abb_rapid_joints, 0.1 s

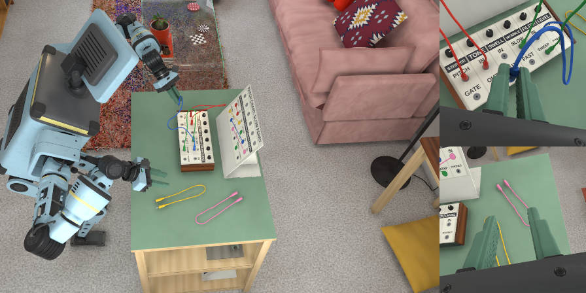R joints 96 95 -30 137 -100 69 43, 458 -376 1068, 81 7 -58, 9 -100 1, 34. L joints 129 49 -83 122 -104 59 -144, 532 100 966, 49 -49 -72, -69 -73 3, 10. Torso joints 308. Base. Camera 464 -1159 2350, 13 58 -81, 99 -11 8
T_ROB_R: MoveAbsJ [95.8,95.0,-29.6,136.9,-99.7,68.8,42.7], vmax, fine, tool0;
T_ROB_R: g_MoveTo 33.7;
T_ROB_L: MoveAbsJ [129.1,49.4,-82.7,122.5,-103.5,59.4,-143.9], vmax, fine, tool0;
T_ROB_L: g_MoveTo 9.7;
Set_torso [307.7];
Set_base [0.0,0.0,0.0];

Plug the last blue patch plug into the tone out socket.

T_ROB_R: MoveAbsJ [95.8,94.9,-29.6,136.9,-99.7,68.8,42.8], vmax, fine, tool0;
T_ROB_L: MoveAbsJ [122.5,51.1,-85.3,124.3,-113.6,54.6,-143.4], vmax, fine, tool0;
T_ROB_L: g_MoveTo 0.0;
Set_base [0.0,-0.1,0.0];
